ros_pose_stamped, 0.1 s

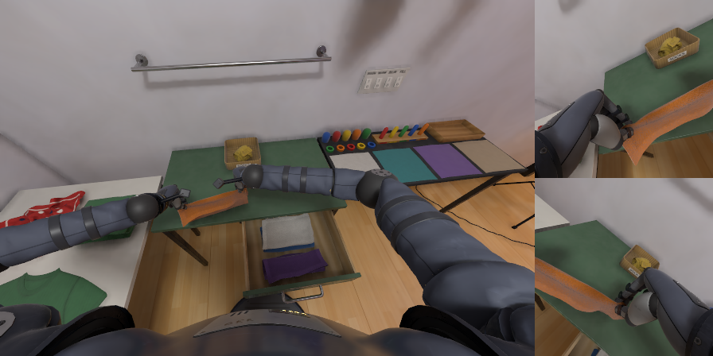R 535 113 979, -1 14 -99, 94 34 4, 0, tips 15 34 124, 22 48 125, 6 50 126, -13 47 121, -27 49 109. L 462 315 979, 9 -12 -99, -94 -35 -4, 0, tips 16 -33 124, 21 -48 125, 3 -45 124, -13 -47 122, -27 -49 110. Base. Head 0 52. Camera 125 0 1568, 62 0 -79, 0 -100 0
right_pose: {position: {x: 0.5353, y: 0.1135, z: 0.9793}, orientation: {x: -0.572, y: -0.817, z: -0.056, w: 0.047}}
right_gripper: {position: 0.0005}
right_thumb: {thumb_x: 0.0149, thumb_y: 0.0339, thumb_z: 0.1241}
right_index: {index_x: 0.0220, index_y: 0.0485, index_z: 0.1251}
right_middle: {middle_x: 0.0061, middle_y: 0.0503, middle_z: 0.1259}
right_ring: {ring_x: -0.0125, ring_y: 0.0470, ring_z: 0.1214}
right_little: {little_x: -0.0274, little_y: 0.0490, little_z: 0.1091}
left_pose: {position: {x: 0.4618, y: 0.3153, z: 0.9791}, orientation: {x: 0.817, y: -0.572, z: 0.071, w: 0.025}}
left_gripper: {position: 0.0000}
left_thumb: {thumb_x: 0.0165, thumb_y: -0.0327, thumb_z: 0.1235}
left_index: {index_x: 0.0209, index_y: -0.0481, index_z: 0.1249}
left_middle: {middle_x: 0.0029, middle_y: -0.0447, middle_z: 0.1242}
left_ring: {ring_x: -0.0127, ring_y: -0.0469, ring_z: 0.1218}
left_little: {little_x: -0.0271, little_y: -0.0492, little_z: 0.1097}
base: {forward: 0.0000, left: 0.0000, turn_left: 0.000}
head: {pan: -0.001, tilt: 0.907}

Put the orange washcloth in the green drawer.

right_pose: {position: {x: 0.5195, y: 0.0845, z: 0.9832}, orientation: {x: -0.579, y: -0.813, z: -0.052, w: 0.044}}
right_gripper: {position: 0.0000}
right_thumb: {thumb_x: 0.0198, thumb_y: 0.0698, thumb_z: 0.1070}
right_index: {index_x: 0.0181, index_y: 0.0287, index_z: 0.1150}
right_middle: {middle_x: 0.0050, middle_y: 0.0383, middle_z: 0.1196}
right_ring: {ring_x: -0.0127, ring_y: 0.0475, ring_z: 0.1215}
right_little: {little_x: -0.0275, little_y: 0.0491, little_z: 0.1092}
left_pose: {position: {x: 0.4507, y: 0.2884, z: 0.9829}, orientation: {x: 0.810, y: -0.582, z: 0.067, w: 0.029}}
left_gripper: {position: 0.0005}
left_thumb: {thumb_x: 0.0193, thumb_y: -0.0647, thumb_z: 0.1094}
left_index: {index_x: 0.0187, index_y: -0.0288, index_z: 0.1151}
left_middle: {middle_x: 0.0052, middle_y: -0.0370, middle_z: 0.1200}
left_ring: {ring_x: -0.0128, ring_y: -0.0477, ring_z: 0.1219}
left_little: {little_x: -0.0275, little_y: -0.0496, little_z: 0.1096}
head: {pan: 0.001, tilt: 0.907}
